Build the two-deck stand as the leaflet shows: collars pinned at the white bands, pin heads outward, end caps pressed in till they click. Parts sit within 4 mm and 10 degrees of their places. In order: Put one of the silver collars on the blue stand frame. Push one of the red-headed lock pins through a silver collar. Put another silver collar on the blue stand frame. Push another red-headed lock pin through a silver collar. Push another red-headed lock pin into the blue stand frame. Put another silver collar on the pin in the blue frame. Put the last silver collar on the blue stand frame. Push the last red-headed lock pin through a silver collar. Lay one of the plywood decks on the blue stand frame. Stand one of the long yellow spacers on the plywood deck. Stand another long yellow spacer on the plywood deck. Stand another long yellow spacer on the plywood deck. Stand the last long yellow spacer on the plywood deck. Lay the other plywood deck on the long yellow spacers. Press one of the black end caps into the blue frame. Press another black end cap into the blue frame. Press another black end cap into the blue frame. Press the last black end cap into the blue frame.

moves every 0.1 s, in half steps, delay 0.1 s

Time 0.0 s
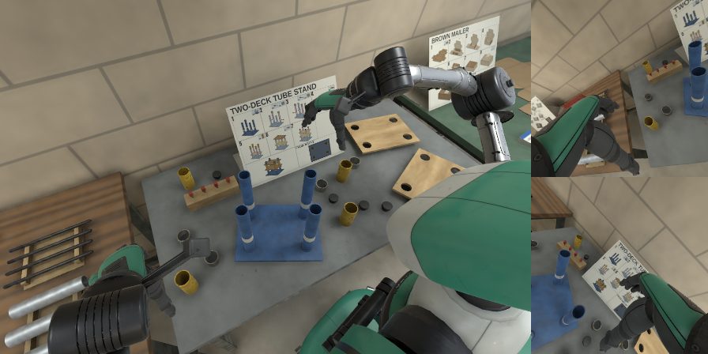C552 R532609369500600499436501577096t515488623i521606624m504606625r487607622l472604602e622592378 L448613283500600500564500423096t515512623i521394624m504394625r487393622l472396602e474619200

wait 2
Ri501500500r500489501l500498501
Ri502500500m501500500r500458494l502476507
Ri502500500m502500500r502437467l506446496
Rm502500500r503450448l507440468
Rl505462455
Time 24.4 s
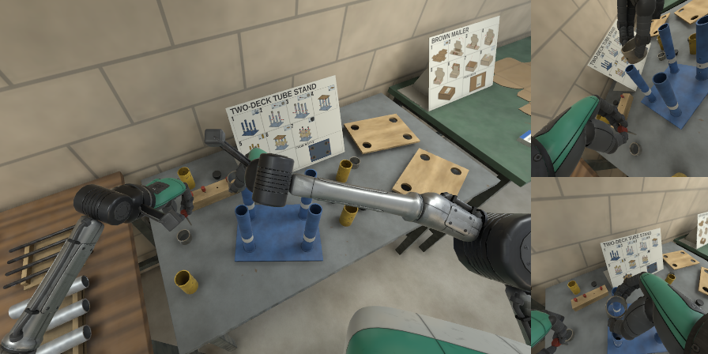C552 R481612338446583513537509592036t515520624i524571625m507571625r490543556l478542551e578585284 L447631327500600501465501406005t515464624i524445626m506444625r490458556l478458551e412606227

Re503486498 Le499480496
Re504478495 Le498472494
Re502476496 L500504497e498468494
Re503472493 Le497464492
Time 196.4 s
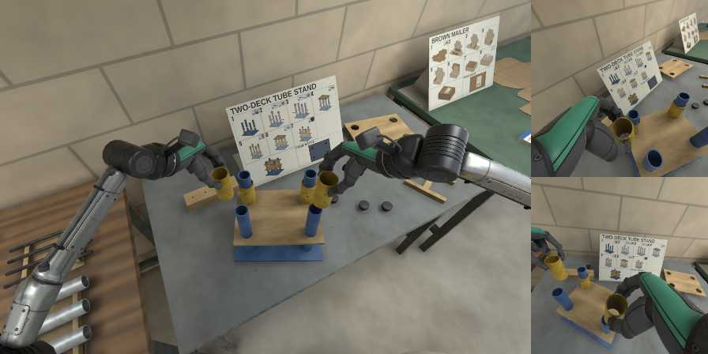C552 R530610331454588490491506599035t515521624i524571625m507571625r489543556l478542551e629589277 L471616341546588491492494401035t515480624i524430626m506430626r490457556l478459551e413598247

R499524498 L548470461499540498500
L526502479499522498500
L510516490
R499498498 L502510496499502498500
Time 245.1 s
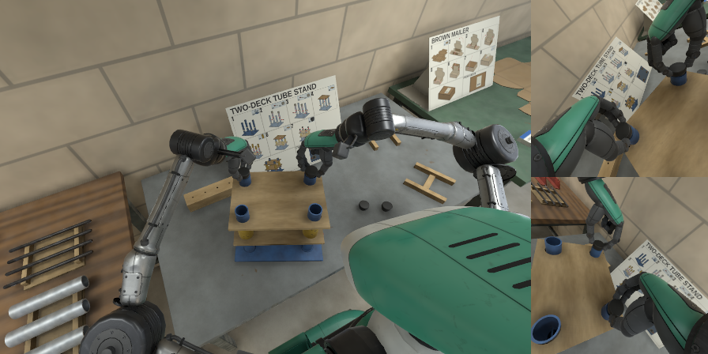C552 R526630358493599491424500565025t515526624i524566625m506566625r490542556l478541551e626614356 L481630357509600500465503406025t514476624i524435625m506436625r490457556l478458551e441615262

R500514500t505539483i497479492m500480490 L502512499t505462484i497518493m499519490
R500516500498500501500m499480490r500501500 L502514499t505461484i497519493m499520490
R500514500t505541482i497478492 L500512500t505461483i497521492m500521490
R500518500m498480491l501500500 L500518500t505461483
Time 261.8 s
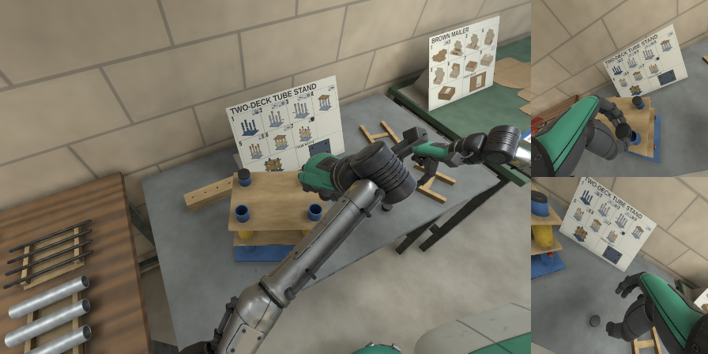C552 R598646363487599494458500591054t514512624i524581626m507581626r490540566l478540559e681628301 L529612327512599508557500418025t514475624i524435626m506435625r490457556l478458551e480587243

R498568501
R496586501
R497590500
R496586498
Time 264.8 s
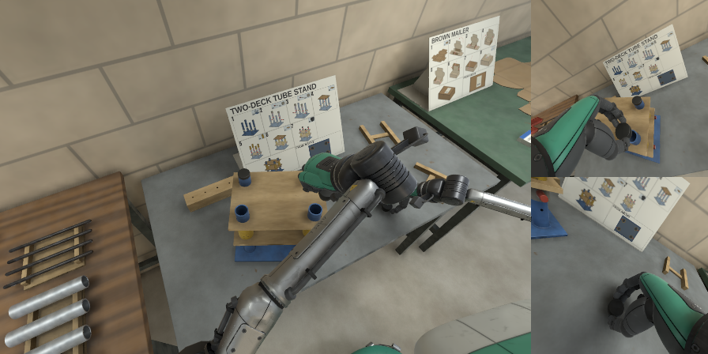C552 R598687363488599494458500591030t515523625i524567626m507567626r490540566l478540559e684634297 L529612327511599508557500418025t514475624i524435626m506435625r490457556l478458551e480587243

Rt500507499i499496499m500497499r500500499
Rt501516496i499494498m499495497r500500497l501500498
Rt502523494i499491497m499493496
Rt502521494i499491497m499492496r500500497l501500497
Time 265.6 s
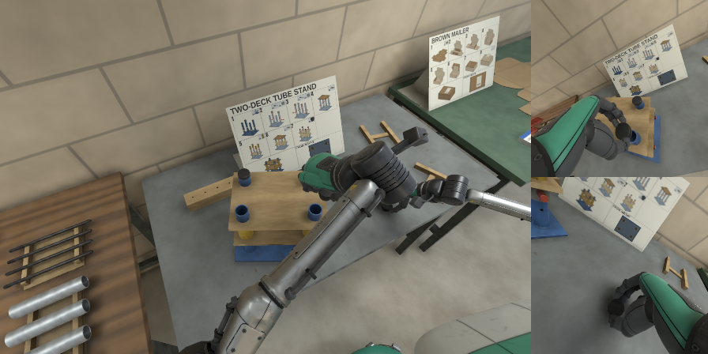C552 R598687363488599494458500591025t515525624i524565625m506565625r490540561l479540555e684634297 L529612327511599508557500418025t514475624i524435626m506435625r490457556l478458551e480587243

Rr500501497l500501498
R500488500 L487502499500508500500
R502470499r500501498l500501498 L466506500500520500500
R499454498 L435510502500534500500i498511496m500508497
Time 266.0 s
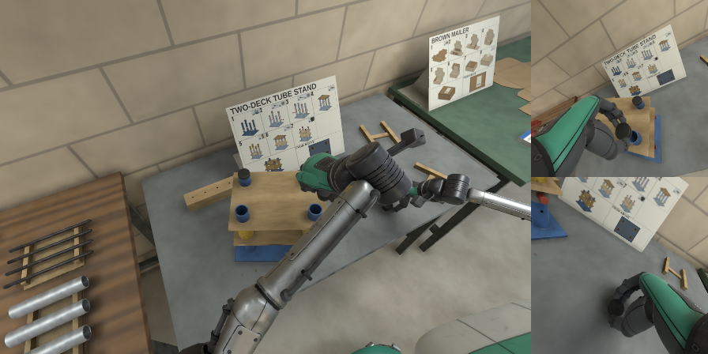C552 R598686363487599494458500591025t515525624i525565625m506565625r490541558l478541553e684634297 L527612327512599507554500416025t514475624i524435626m506435625r490457556l478458551e479588243

R499444498 L409514504500548500500
R492436496r500501499l500501499 L394518503500560500500
R480428490500498500500 L386520503502564499500e449560463
R458426479500492500500 L386520503502564499500e463554472
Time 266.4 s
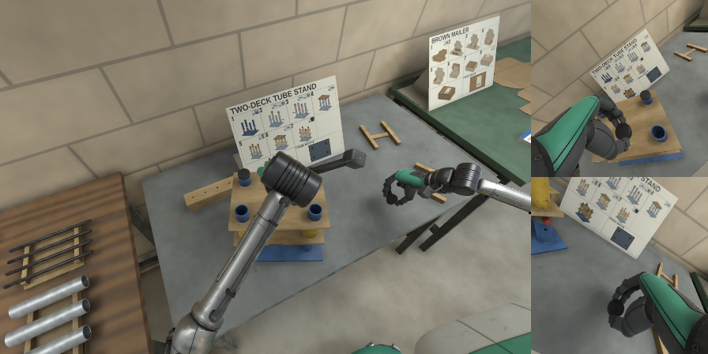C552 R596673363487599494458500591025t515525624i525565625m506565625r490542557l478542551e684632297 L508615328514599501518499402025t514475624i524436625m506435625r490457556l478458551e467599236

R431432466499488498500r499501499e462492542 L389518503501564502500e483544493
R412436457499484498500e448490555 L402522504501558502500e489534508
R407434456500484500500e439488556 L422522504500544500500
R407436453500484500500e429486556 L450524502500528500500
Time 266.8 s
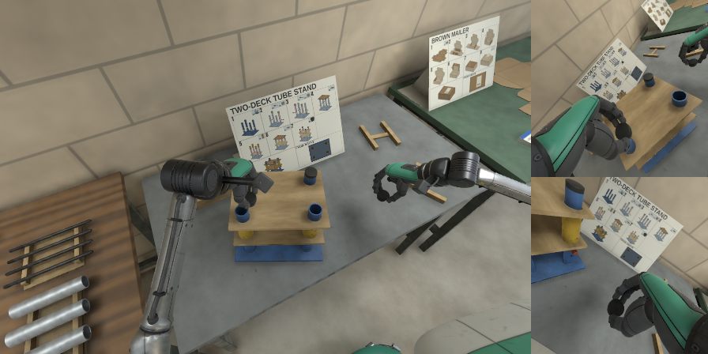C552 R580658355488599493449501586025t515525624i525565625m506565625r490542556l478542551e677631306 L485620330514599496474500404025t514475624i524436625m506435625r490457556l478458551e462609234

R407434453500484500500 L480526500501514502500
R409434452500484500500 L496524498
R407436453500484500500 L499512498t502486497i499508498m500506499
R406436455500484500500
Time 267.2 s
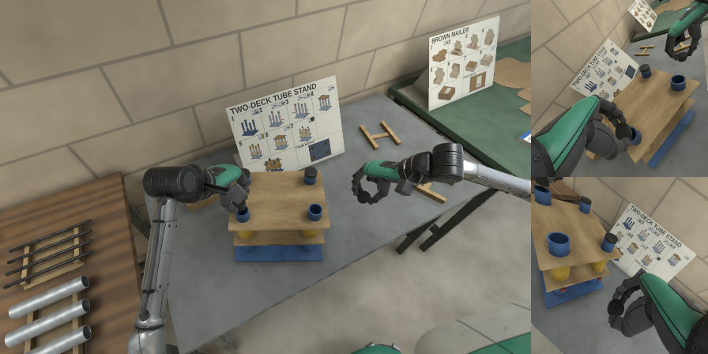C552 R560644346489599491439501579025t515525624i525565625m506565625r490542556l478542551e661627317 L481625330513599495465500406025t514475624i524436625m506435625r490457556l478458551e461612235

R407434453501484502500 L502500499
R410436454501484502500 Lm500506498
R411438455500484500500e410454508
R419446460500486500500
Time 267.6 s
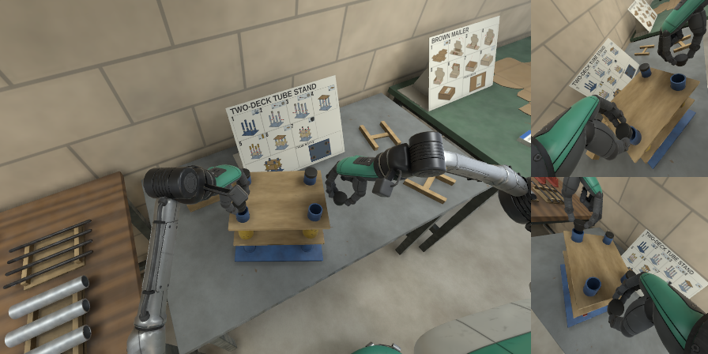C552 R542632338490599490431501572025t515525624i525565625m506565625r490542556l478542551e640620324 L481625330513599495465500406025t514475624i524435625m506434626r490457556l478458551e461613235

R434458466500490503500
R456484477500492503500i497488497r500501500
R480512490
R496522498
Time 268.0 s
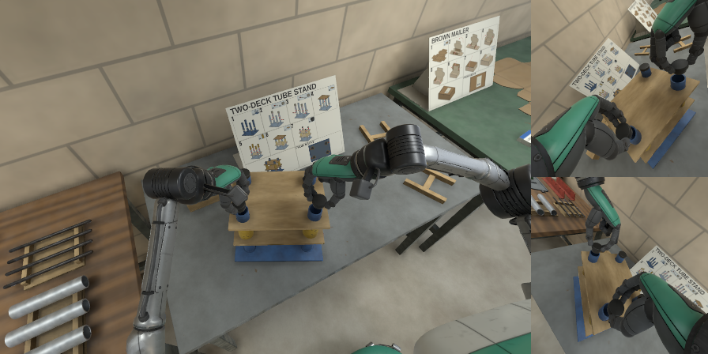C552 R526624330491599489424501566025t515525624i524565626m506565625r490543556l478542551e625613324 L481625330513599495465500406025t514475624i524435625m506434626r490457556l478458551e461612235

hold
hold
hold
hold
R498502501499500498500 L502500499499500506500
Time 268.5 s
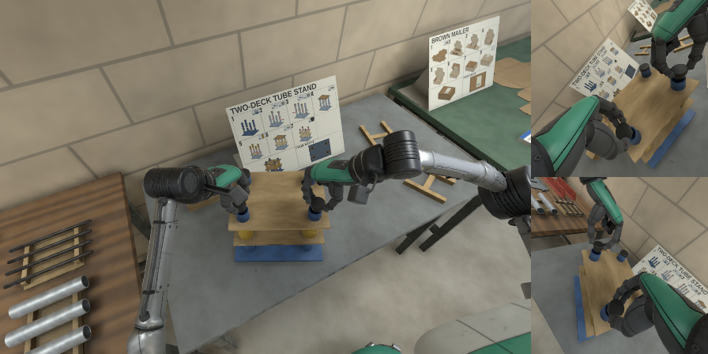C552 R526626330491599489425500566025t515525624i523565626m506565625r490543556l478542551e626614325 L481625330513599495465500406025t514475624i524435625m506434626r490457556l478458551e461612235

R500506503 L506502498499500508500
R498506501499500498500 L506502498500500510500
R498506501498500497500 L506504498501500509500
R498508501 L503506498
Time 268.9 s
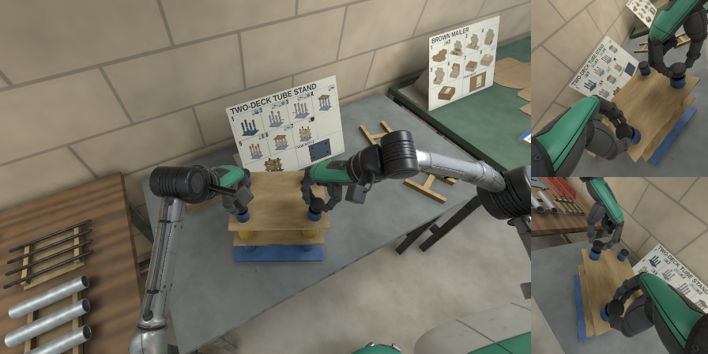C552 R526627331492599488425502566025t515525624i523565626m506565625r490543556l478542551e625615325 L481625330508600495465498406025t514475624i524435625m506434626r490457556l478458551e461612235

R498510501 L502510499500500503500
R500512500 L502512499
R500512500 L502510499t503486497m500507497
L500506500
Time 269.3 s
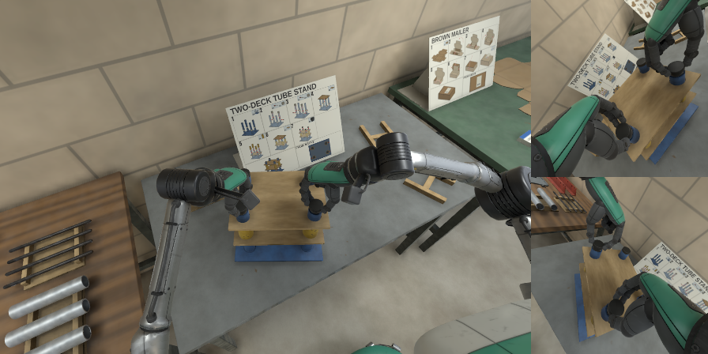C552 R526629331493599487425503566025t515525624i523565626m506565625r490543556l478542551e625616325 L482627329505600495465497406025t514475624i524435625m506434626r490457556l478458551e460612234

hold
R502500499
hold
Rt502525492i498486495m500489496 Lt501482495i498509497m500507497
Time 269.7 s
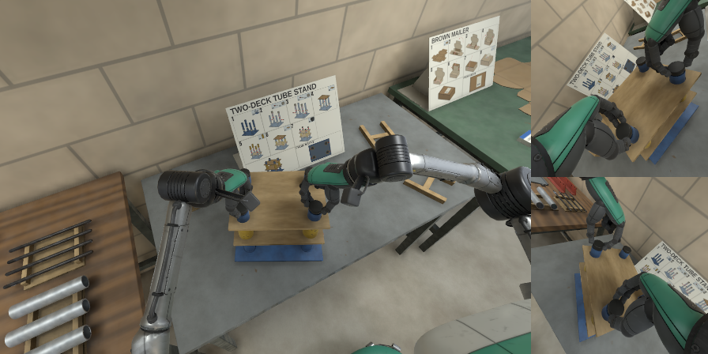C552 R526630331493599487425503566025t515525624i523565626m506565625r490543556l478542551e625616325 L482628330505600495465497406025t516476624i524435625m506435625r490457556l478458551e460613234

R502506499498500501500t504537485i497480492m499483493 L499506498t502473491i497514495m500511495
R502512499500500503500t504540483i497478491m499481492 L499512498t502470490i497515495m500513495
R503514500t505540482 L500514500500500497500
R502514499 L500514500
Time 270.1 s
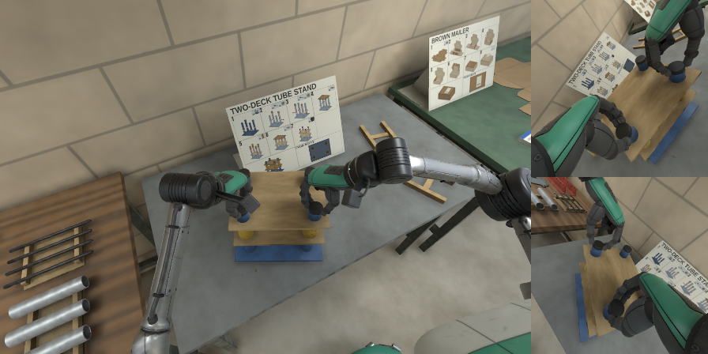C552 R526632331492599487425503566024t515525624i523565625m506565625r490543556l478542551e626617325 L482630330505600495465497406024t516475624i523435625m507435625r490457556l478458551e460614233

R500520500m499481491 L500518500t503467487i498517494m499515493
R500524500 L500524500t504463485i498519493m499517493
R501528502 L498528501t505460482i497521492m499519491
R500532503 L498532501496502501500i497521492
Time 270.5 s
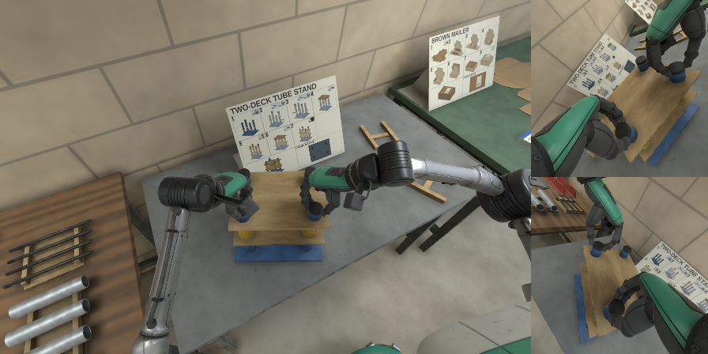C552 R526632331490599488425500566024t515526624i523565625m505565625r490543556l478542551e627618325 L482631329507600497465499406024t515474624i524436625m507435625r490457556l478458551e459615233

R500534503 Li497520492
Lm498520491
hold
hold
R498522504 L498520504
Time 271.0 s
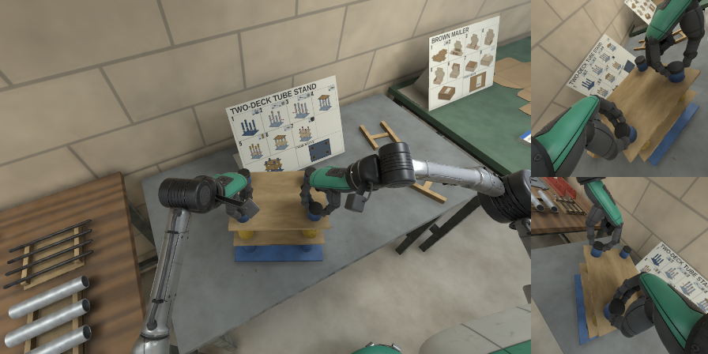C552 R526632331489599488425500566024t515527624i523566625m504566625r490543556l478542551e627618325 L482631329506600497465499406023t514473624i523435625m505434625r490457556l478458551e459615233

R500512503 L498510504
R500502503 L498502504
R500494503 L498494501
R501494502 L498492501
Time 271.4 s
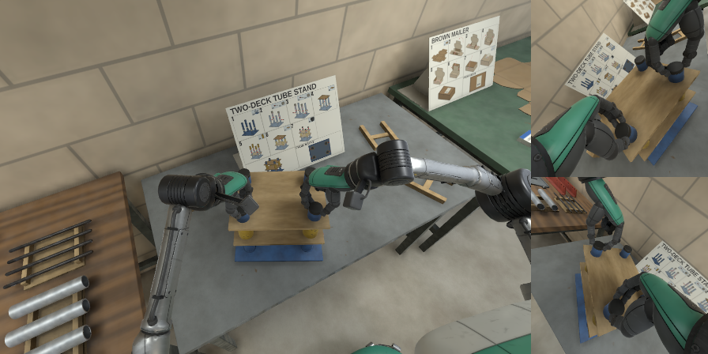C552 R526632331491599487424502565024t515526624i523565625m504565625r490543556l478542551e626618325 L482630329506600495464498407023t515474624i523435625m505435625r490457556l478458551e460615233

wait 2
Rt502521494i499489497m501490496 Lt502479493i499511497m501510496
Rt500499500i500499500m500499500 Lt499500500i500501500m500501500
Ri500501500m500501500 Lt500501500i500499500m500499500
R500496500t500499500i499502500m499502500 Lt500501500i499499500m499498500
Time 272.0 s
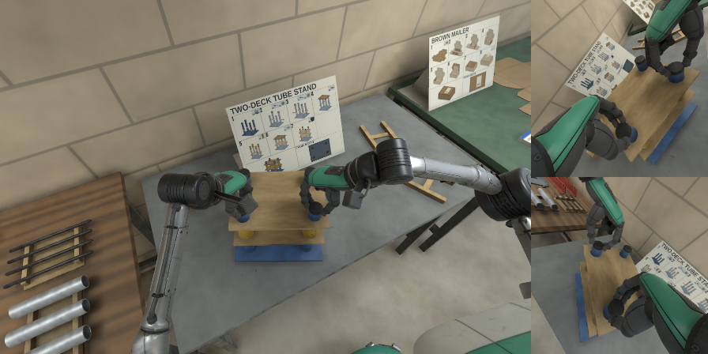C552 R526632331492599487424502566026t515525624i524566626m505565625r490543556l478542551e626617325 L482630329506600495464497407025t515475624i524435625m505434625r490457556l478458551e460614234

Rt500499500i499502500m500502500 Lt500501500i499498500m500498500
Rt500499500i500502500m500503500 Lt500502500i500498500m500497500
Rt500493500i500507500m500508500r500498503l501498502 Lt500507500i500491500m500492500r500502503l500501503
Rt500493500i501509500m501509500r500499503l500499503 Lt500508500i501491500m501491500r500503504
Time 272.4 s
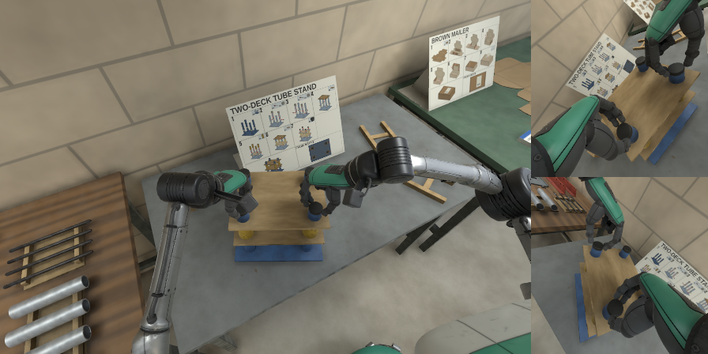C552 R526631331492599487425502566031t515523624i523569626m504568625r490543556l478542551e626617325 L482629329506600495464497407030t515477624i523432625m505432625r490457556l478458551e460614234

Rr500498507l501498505 Lt500506500r500502507l501502506
Rl500499504 Lt500502500l501501503
Rm501501500r500500504 Lm501499500r500500504l500500503
Rr500500502l500500502 Ll500500502
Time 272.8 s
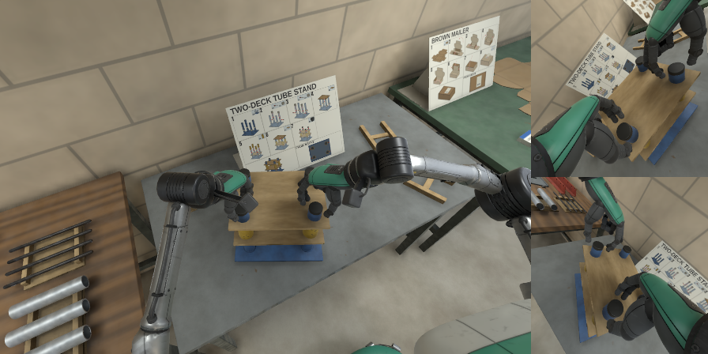C552 R526631331492599487425502566046t515516624i524577626m505577625r490541563l478540556e626617325 L482629329506600495464497407046t515484624i524423625m506423626r490460563l478460556e460614234

Rr500500502 Lr500500502
Rl501500502
Rt500501500 Ll501500501
Rr500499501 Lr500500501
hold
R500488500 L500488500l500501501
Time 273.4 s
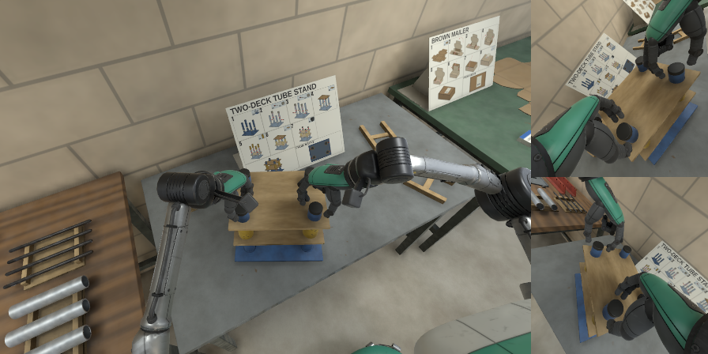C552 R526631331492599487425502566046t515516624i524578626m506577625r490540566l479539559e626617325 L482629329506600495464497407046t515484624i524423625m506423626r490460566l479460559e460614234

R500468500 L500466500
R503448498 L499442496t500505500i500494500m500495500e510472507
R508436494 L496426488t500511500i500489500m500489500e516462506
R528434480t500494500i500505500m500506500 L487426468t500512500i500487500m500488500
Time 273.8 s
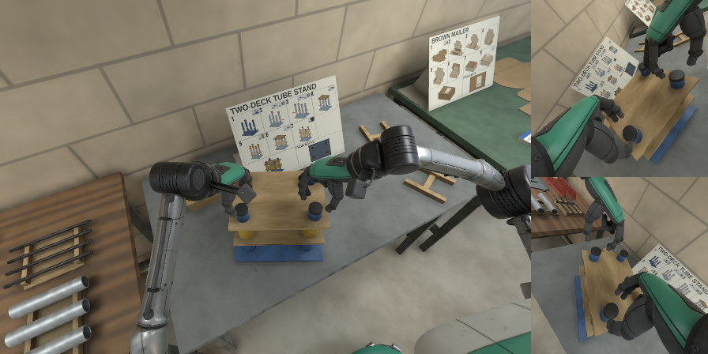C552 R526623331492599487425502566046t515516624i524578626m506577625r490540566l479539559e624614324 L481621329506600495464497407051t515486624i524420625m506420626r490460566l478461560e461611235

R560450460t500489500i500511500m500511500 L473440438i500492500
R580456447t500487500i500512500m500512500 L467452427
R582466443 L476466439
R569474453t500496500 L486480463m500499500
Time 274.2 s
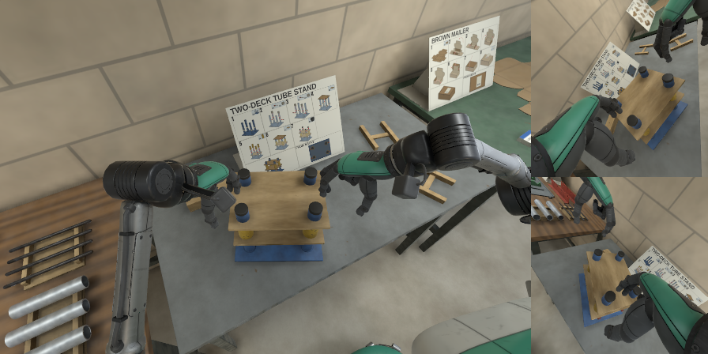C552 R537613323491599487425502566065t515507624i524588626m506587625r490540566l479539559e631610323 L476609319506600495465498407071t515496624i524410626m506410626r490460566l478461560e461607229

R551484468e539490492
R532490482
hold
hold
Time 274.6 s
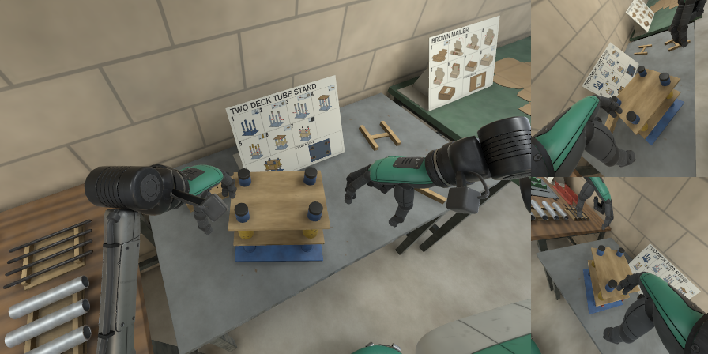C552 R548609315491599487425501566073t515503624i524591626m506590625r490540566l479539559e639608321 L474607314506600495464497407072t515497624i524410626m507409626r490460566l478461560e460606226

hold
hold
hold
hold
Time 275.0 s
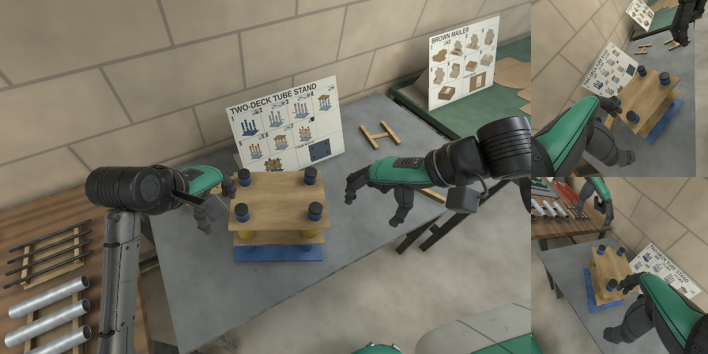C552 R548609315492599487424502566073t515503624i524591626m506590625r490540566l479540559e639608321 L474607314506600495464497407072t515497624i524410626m507409626r490460566l478461560e460606226

hold
hold
hold
hold
